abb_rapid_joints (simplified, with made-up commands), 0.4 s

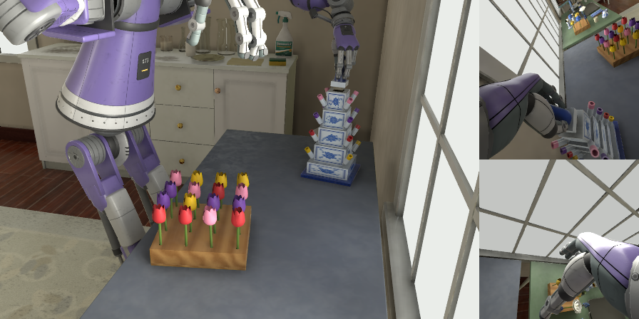R joints 105 64 -53 84 -115 92 -154, 538 -430 526, 0 0 -100, 97 -26 0, 96, tips 15 -12 123, 21 106 124, 4 106 125, -13 107 122. L joints 127 75 -120 88 127 -55 -58, 473 360 321, 0 0 -100, -55 84 -1, 22, tips 14 -29 124, 24 -65 125, 6 -67 125, -10 -43 55. Torso joints 495. Base. Camera 836 -944 622, -43 81 -40, 88 47 1
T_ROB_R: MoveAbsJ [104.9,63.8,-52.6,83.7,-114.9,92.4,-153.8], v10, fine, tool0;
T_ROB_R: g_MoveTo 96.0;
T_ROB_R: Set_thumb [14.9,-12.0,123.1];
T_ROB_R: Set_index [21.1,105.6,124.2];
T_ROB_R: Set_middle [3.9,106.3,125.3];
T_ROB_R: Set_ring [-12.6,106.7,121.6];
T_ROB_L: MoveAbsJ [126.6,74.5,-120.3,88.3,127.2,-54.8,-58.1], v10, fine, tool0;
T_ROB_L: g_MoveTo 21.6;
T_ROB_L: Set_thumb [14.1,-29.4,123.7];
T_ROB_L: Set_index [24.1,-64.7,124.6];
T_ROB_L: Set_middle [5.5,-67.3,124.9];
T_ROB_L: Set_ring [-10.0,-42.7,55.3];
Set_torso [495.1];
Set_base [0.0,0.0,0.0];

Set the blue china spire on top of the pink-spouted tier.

T_ROB_L: MoveAbsJ [125.2,74.6,-120.3,88.3,127.2,-53.4,-58.5], v30, fine, tool0;
T_ROB_L: g_MoveTo 6.9;
T_ROB_L: Set_thumb [17.1,-54.4,114.7];
T_ROB_L: Set_index [22.2,-52.8,120.7];
T_ROB_L: Set_middle [5.5,-53.3,118.9];
T_ROB_L: Set_ring [-9.9,-41.9,55.9];
Set_base [0.0,-0.1,0.0];
